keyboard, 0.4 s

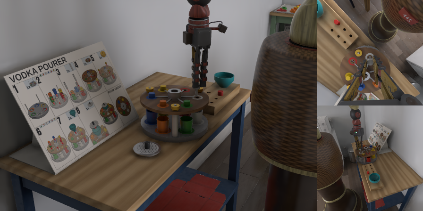R 125 457 1222, 1 100 0, 30 0 -95, 19. Camera 1448, 0 41 91, 100 1 0

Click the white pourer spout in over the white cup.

> d1 f3 w2 x10
